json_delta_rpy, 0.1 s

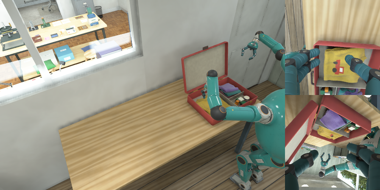R 582 -299 297, -21 79 -57, -88 -41 -24, 57, tips 0 -38 146, 12 36 147, -12 37 146. L 403 355 252, 0 1 -100, 100 -3 0, 50, tips 0 34 146, 12 -33 147, -12 -33 147. Base. Camera -330 1267 1334, 67 -33 -67, -51 -85 -9

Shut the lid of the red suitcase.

{"right": {"position": {"x": 2.7, "y": 0.6, "z": 1.4}, "rotation": {"roll": 0.8, "pitch": 0.9, "yaw": -1.4}, "grip": 0.46}, "left": {"position": {"x": -0.6, "y": 3.4, "z": -0.6}}}
